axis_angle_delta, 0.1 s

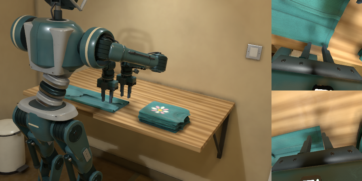R 446 -138 858, 1 -1 -100, 0 -100 1, 36. L 303 -103 863, 1 1 -100, 7 -100 -1, 37. Base. Camera -1080 -1009 1544, 83 44 -35, 49 -87 7

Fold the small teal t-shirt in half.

right position: 0.1 0.1 -0.1; rotation: 0.54 0.21 -0.82 0.4
left position: 0.3 -1.6 -0.3; rotation: 0.00 0.00 -1.00 2.0; gripper: 3.6
